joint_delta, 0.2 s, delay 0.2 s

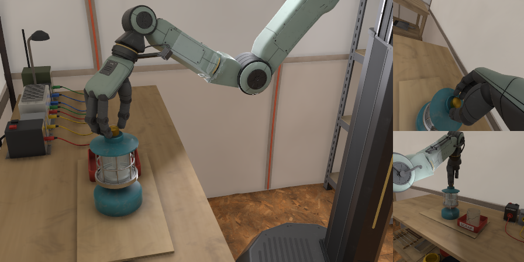R joints -20 31 92 21 -92 -30, 650 300 241, 1 -1 -100, 55 84 0, 33, tips 19 30 149, 31 81 150, 9 82 150, -13 48 80. Torso joints 655. Base. Camera 407 1183 698, 4 -89 -46, -100 -6 2

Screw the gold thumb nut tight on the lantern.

R533602309662396153488t500507500i500494500m500493500r500500500 B500500500
